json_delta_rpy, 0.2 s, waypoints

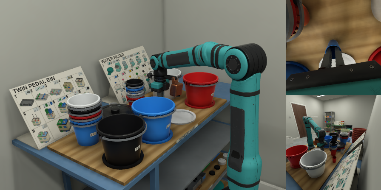R 593 -214 74, 0 0 -100, 0 -100 0, 12. Camera -248 1043 722, 56 -74 -37, -80 -59 -4

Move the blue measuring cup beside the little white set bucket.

{"arm": {"position": {"x": 2.4, "y": -1.8, "z": 12.7}, "rotation": {"roll": 0.0, "pitch": 0.0, "yaw": -0.5}, "grip": 0.14}}
